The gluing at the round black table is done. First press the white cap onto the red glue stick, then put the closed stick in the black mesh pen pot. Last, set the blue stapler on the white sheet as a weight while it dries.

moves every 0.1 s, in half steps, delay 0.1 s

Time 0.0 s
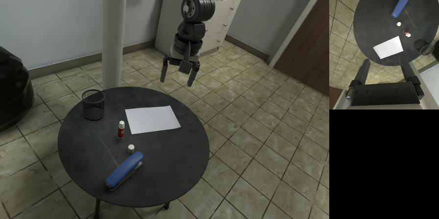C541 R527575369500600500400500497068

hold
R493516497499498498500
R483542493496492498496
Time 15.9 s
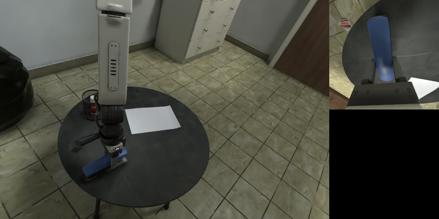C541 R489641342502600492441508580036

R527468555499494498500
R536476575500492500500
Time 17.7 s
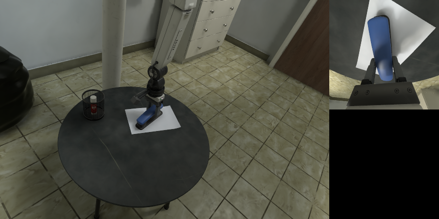C541 R520642405507600495423509563036

hold
R500502500500500500518
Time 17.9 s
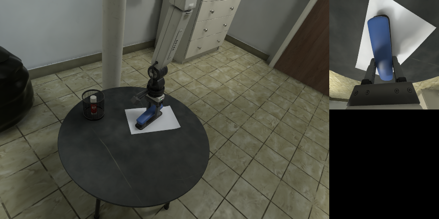C541 R520642405507600495423509563036

hold
hold
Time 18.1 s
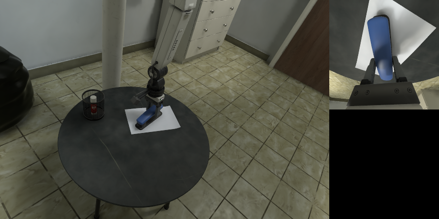C541 R520642405507600495423509563048

hold
R500490500
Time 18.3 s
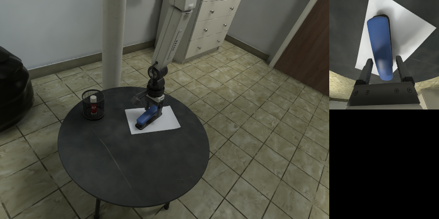C541 R520642405507600495423509563054

R500462500
R502432499
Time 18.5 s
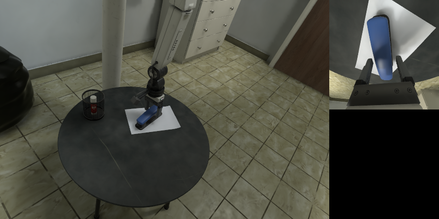C541 R520641405507600495423509563054

R502408499
R500400500
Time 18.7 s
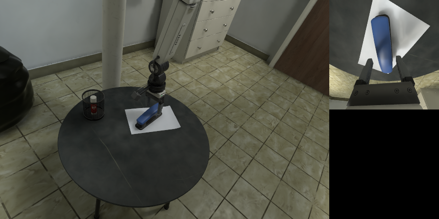C541 R520634405507600495423509563054

R500410500
R500434500
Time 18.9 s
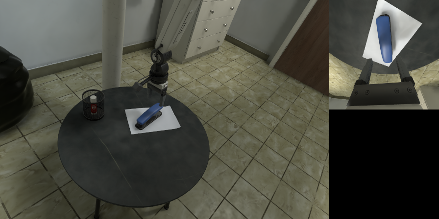C541 R520623405507600495423509563054

R500468500
hold
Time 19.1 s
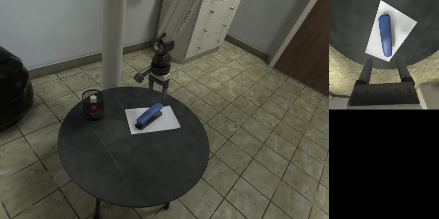C541 R520616405507600495423509563054

hold
hold
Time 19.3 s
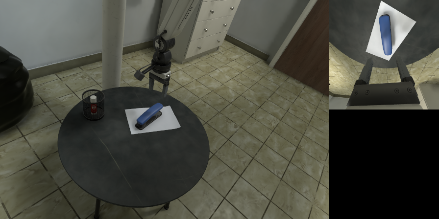C541 R520615405507600495423509563054

hold
hold
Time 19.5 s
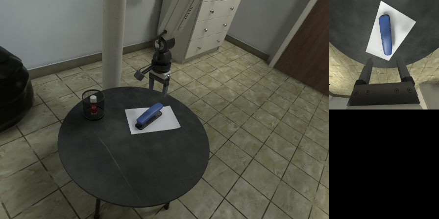C541 R520615405507600495423509563054

hold
hold
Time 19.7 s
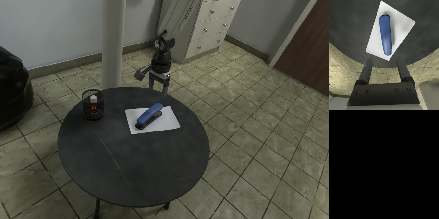C541 R520615405507600495423509563054

hold
hold
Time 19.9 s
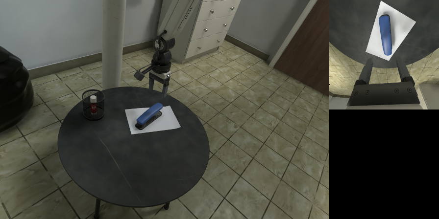C541 R520615405507600495423509563054

done
